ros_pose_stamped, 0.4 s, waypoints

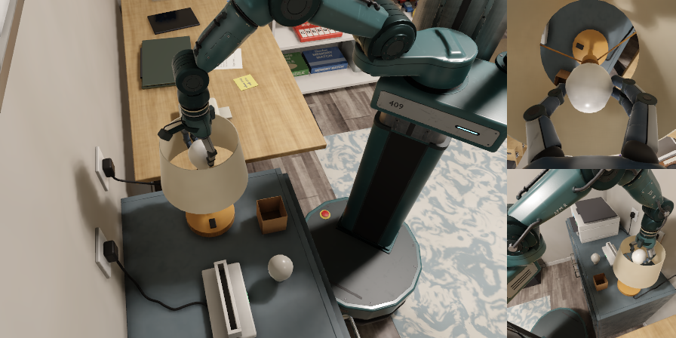R 445 -398 1062, 1 -1 -100, -34 -94 1, 57, tips 0 -40 122, 10 32 123, -10 31 123. Camera 910 24 1765, -54 -32 -78, -51 86 0
pose: {position: {x: 0.4453, y: -0.3983, z: 1.0620}, orientation: {x: 0.985, y: -0.173, z: 0.006, w: 0.004}}
gripper: {position: 0.0569}
thumb: {thumb_x: 0.0000, thumb_y: -0.0396, thumb_z: 0.1222}
index: {index_x: 0.0097, index_y: 0.0319, index_z: 0.1234}
middle: {middle_x: -0.0097, middle_y: 0.0314, middle_z: 0.1233}

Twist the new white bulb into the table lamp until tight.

pose: {position: {x: 0.4450, y: -0.3975, z: 1.0614}, orientation: {x: 0.942, y: -0.337, z: 0.004, w: 0.001}}
gripper: {position: 0.0412}
thumb: {thumb_x: 0.0000, thumb_y: -0.0362, thumb_z: 0.1222}
index: {index_x: 0.0097, index_y: 0.0288, index_z: 0.1232}
middle: {middle_x: -0.0097, middle_y: 0.0275, middle_z: 0.1224}
